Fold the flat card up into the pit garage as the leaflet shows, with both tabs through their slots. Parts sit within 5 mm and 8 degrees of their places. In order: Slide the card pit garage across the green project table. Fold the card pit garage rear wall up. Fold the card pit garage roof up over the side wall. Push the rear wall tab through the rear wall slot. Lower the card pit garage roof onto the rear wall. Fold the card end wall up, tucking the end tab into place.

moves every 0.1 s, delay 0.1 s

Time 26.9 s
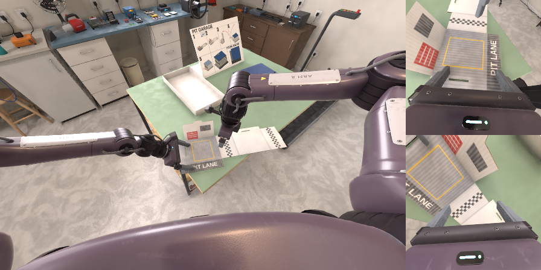C555 R529632345501598521542481589110e593539305 L488646323570569515521500402110e388555275

R525506514496516502500e508504496
R525506515496517503500e507502496
R525506515496517503500
R525505514496516502500
R525505514496516502500
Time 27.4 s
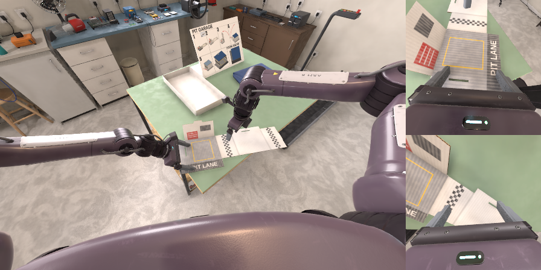C555 R543636353501599513569490572110e597542303 L488646323570569515521500402110e388555275

R524506514497517503500
R524506515497517503500
R523506514496516502500
R522506514496516502500
R520507514497516502500
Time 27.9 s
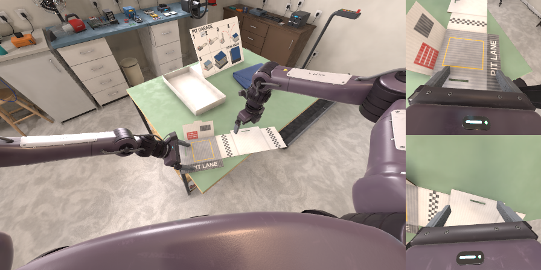C555 R556639361499600505588499547110e598545302 L488646323570569515521500402110e387555275

R517509513496516502500
R514510512496517503500
R512510511497515502500
R507506507498509501500
hold
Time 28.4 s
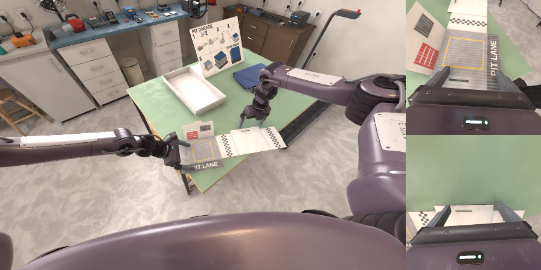C555 R564645368496600499598505521110e594550304 L488646322570569515521500402110e387555275

R500499499
hold
hold
hold
R498499500
hold
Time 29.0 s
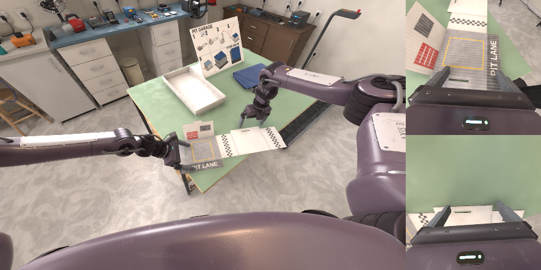C555 R563644368496600499598505521110e594550304 L488646323570569515521500402110e387555275

hold
hold
R501504496500501500500
R502508493500502500500e502502498
R501509494500502500500e500501501
R498506498
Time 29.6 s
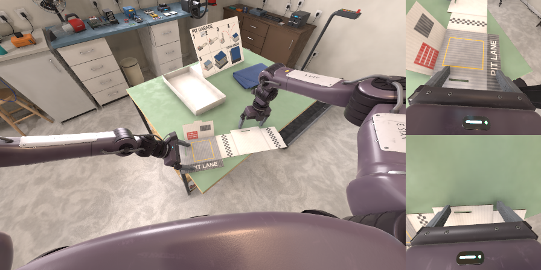C555 R564646366496600499598504519110e595549304 L488645323570569515521500402110e387555275

R495504498
R493502498
R492501498
R492501498
R494500498
